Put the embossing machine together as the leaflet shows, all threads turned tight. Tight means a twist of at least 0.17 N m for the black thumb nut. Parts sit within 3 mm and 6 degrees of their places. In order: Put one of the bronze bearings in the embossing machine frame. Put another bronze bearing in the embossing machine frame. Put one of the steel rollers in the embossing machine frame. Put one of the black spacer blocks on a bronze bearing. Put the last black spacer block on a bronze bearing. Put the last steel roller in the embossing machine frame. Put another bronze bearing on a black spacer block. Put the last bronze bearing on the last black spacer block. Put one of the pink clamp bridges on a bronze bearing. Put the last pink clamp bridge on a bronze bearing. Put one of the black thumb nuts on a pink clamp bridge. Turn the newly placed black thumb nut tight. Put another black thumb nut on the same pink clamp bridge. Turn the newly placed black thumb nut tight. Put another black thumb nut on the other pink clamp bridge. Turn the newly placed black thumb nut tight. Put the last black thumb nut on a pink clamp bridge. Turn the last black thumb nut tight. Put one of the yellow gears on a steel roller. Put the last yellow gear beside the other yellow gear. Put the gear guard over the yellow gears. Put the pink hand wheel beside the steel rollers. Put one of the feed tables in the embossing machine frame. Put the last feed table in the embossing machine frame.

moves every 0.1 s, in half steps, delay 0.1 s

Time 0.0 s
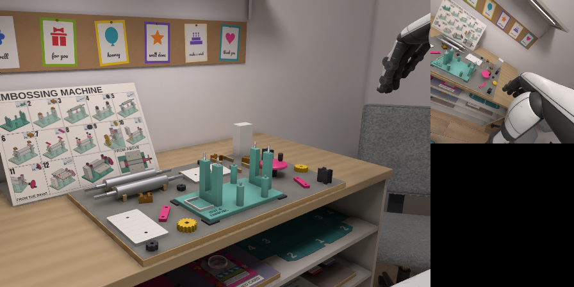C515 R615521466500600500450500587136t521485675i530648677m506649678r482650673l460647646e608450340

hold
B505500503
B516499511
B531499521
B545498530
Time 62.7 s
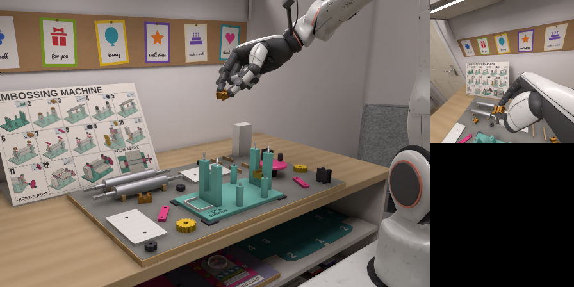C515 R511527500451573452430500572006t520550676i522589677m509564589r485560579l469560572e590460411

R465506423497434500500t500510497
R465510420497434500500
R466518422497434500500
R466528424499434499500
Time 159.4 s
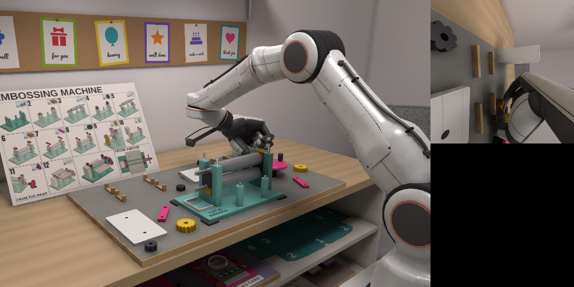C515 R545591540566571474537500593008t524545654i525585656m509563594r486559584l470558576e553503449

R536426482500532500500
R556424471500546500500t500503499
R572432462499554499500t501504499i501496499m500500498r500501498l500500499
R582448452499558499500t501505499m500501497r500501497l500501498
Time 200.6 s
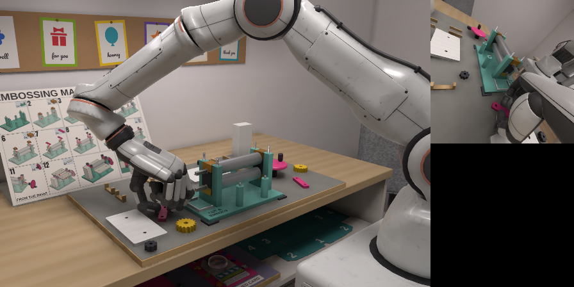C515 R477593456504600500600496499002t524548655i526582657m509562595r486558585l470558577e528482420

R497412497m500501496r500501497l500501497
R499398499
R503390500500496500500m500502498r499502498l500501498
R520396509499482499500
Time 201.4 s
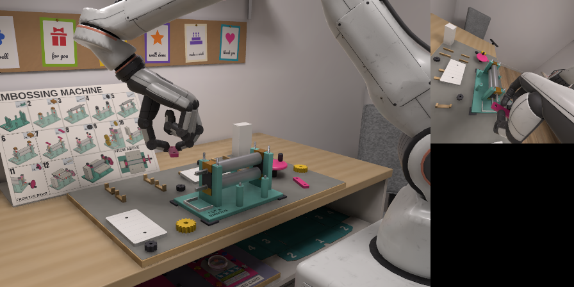C515 R484556460503600500597497525003t524548655i526581657m509564590r485560580l469560572e546464413

R590500544501450499500
R566510531503460497500
R528526512503474497500
R504528502503488497500
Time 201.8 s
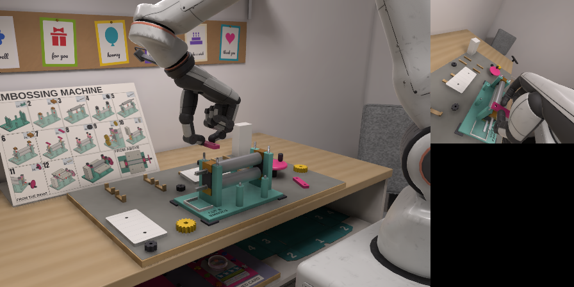C515 R502556469502600501581498559003t524548655i526581657m509564590r485560580l469560572e565453408

R499514499501496499500
R501502499
hold
hold
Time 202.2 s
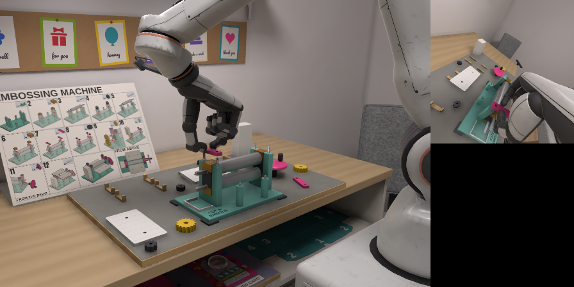C515 R502560469503600502577497564003t524548655i526581657m509564590r485560580l469560572e565453407

R503500500503502500500
R506500500507506502500
R506502500507506502500
R504506499
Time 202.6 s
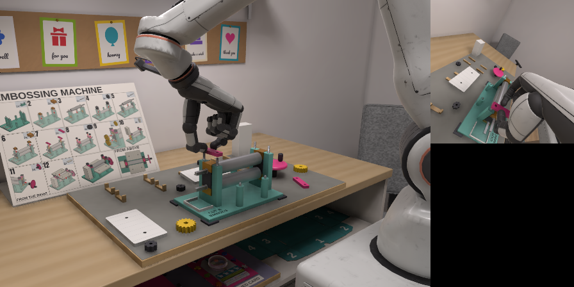C515 R502560469502600504578495562003t524548655i526581657m509564590r485560580l469560572e565453407

R501508499501500501500
R503508500
R503508500
R503508500
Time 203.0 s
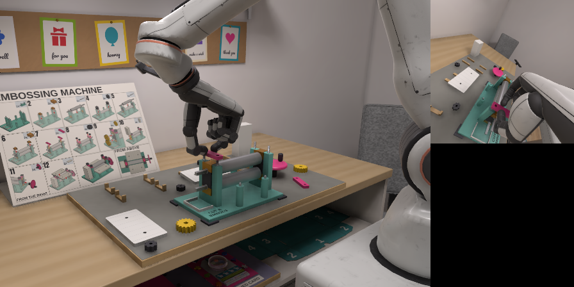C515 R502562469502600506579495561003t524548655i526581657m509564590r485560580l469560572e565453407

R503508500
R503508500
R503508500
R503508500
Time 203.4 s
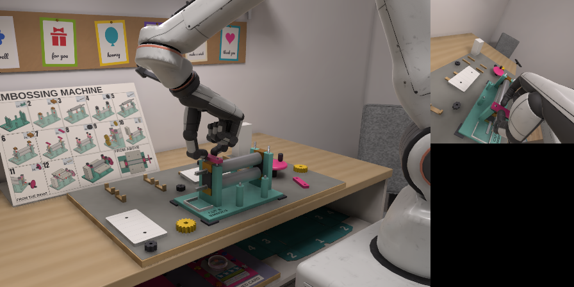C515 R502564469502600506579495561003t524548655i526581657m509564590r485560580l469560572e564454407

R503506500
hold
hold
hold
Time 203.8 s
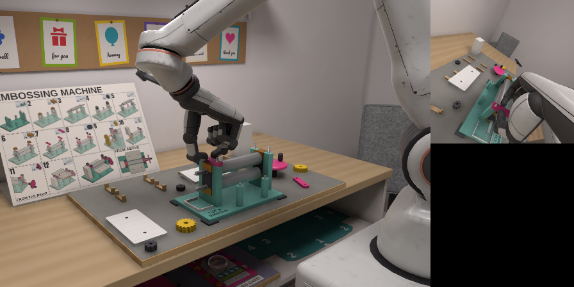C515 R502566469502600506579495561003t524548655i526581657m509564590r485560580l469560572e563454408

Rt501504499i501497499
Rt501500500i500499500
Rt500499500i500501500
Rt500498500i500502500
Rt500497500i500503500
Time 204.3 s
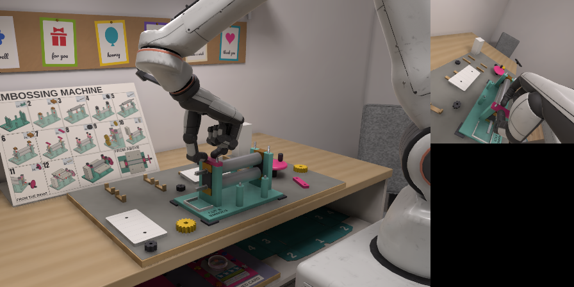C515 R502566469502600506579495561003t525548655i526581657m509564590r485560580l469560572e563454408

Rt500494500i499508500m500499506r500500504l501497503
Rt500494500i499509499m500498510r500498505l500498504
Rt500497500i499506499m500498511r501496506l501497508
Rm500500508r500498508l501499505
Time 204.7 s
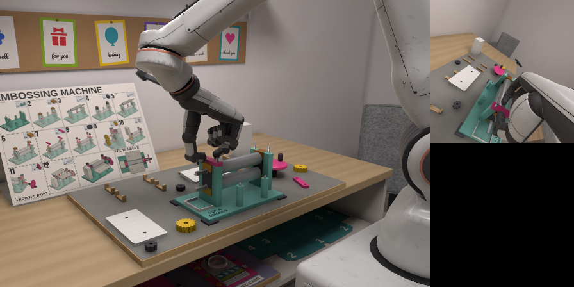C515 R502566469502600506579495561012t525543655i525589657m509562595r486560583l469558575e563454408

Rm499500506r500500506
Rr500500506l501500502
Rr500500503l500500502
Rm500500501r500500503l500500502
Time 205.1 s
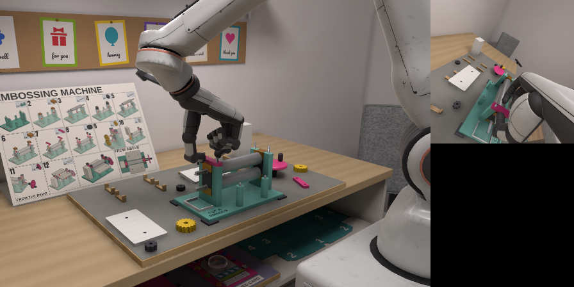C515 R502566469502600506579495561013t524542655i525591657m509561604r486557591l469556580e563454408

Rl500500502
Rl501500502
hold
R501486501l501499502
R501464501
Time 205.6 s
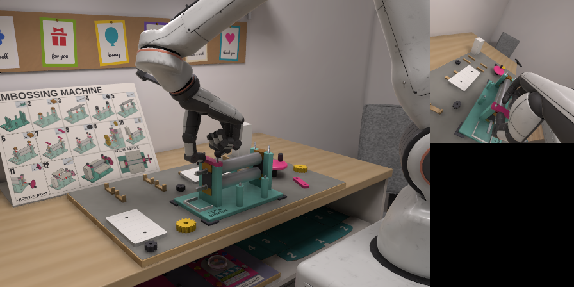C515 R502565469502600506579495561013t524542655i525591657m509561605r486557594l470556583e563454408

R503460500
R503480497
R501496499
hold
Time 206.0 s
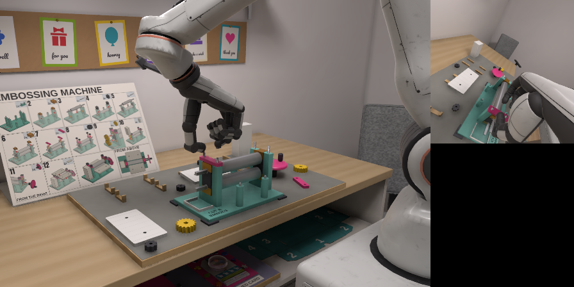C515 R502560469501600506579495561013t524542655i525592657m509561605r486557594l470555585e566453407

hold
R503498500
Re504508499
Re509518497
Re510524496
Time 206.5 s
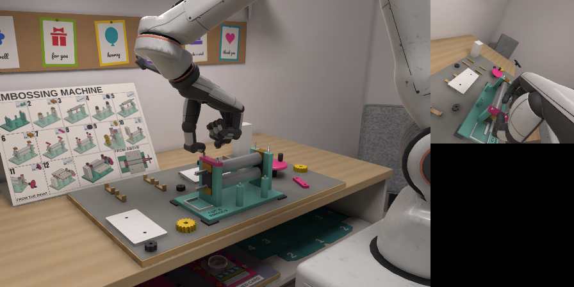C515 R502560469502600506579495561013t524542655i525592657m509561605r486557594l470555585e566454407

Re510528496
Re510530496
Re509528497
Re506522497
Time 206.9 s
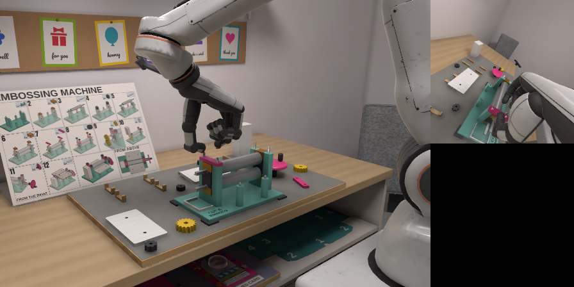C515 R502560469501600506579495561013t524542655i525592657m509561605r486557594l470555585e568460406

R503500500
hold
hold
hold
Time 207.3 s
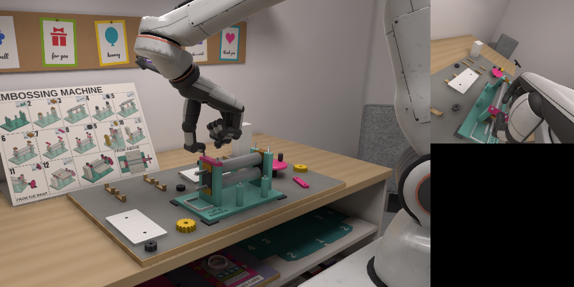C515 R502560469501600506579495561013t524542655i525592657m509561605r486557594l470555585e569462405

hold
R522494512500504500500
R545490526500506500500
R564490541497508500500
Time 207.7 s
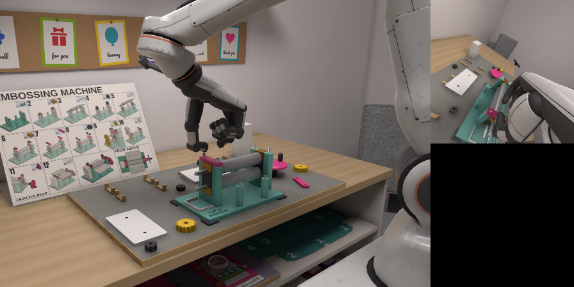C515 R505559471502600506580495560013t524542655i525592657m509561605r486557594l470555585e570462405

R577492548497510500500
R582496551499512499500
R585496554501512499500
R588498554501512499500
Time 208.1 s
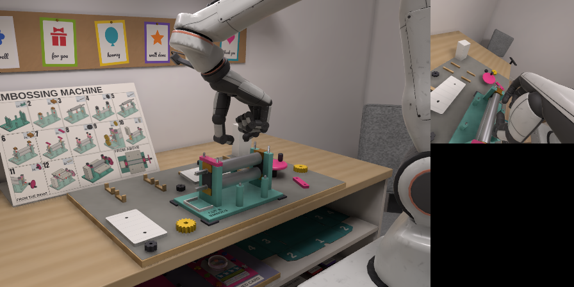C515 R522558482502600504584496554013t524542655i525592657m509561605r486557594l470555585e577460405

R588498554500512497500
R587502553500512497500
R585504554500512497500
R587508553500514497500
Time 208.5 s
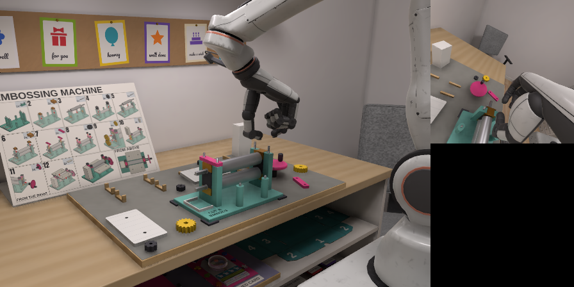C515 R540558493502600503589497546013t524542655i525592657m509561605r486557594l470555585e583460405

R584514553501514499500
R582526551501512499500
R577540548502512496500
R557560537502512496500
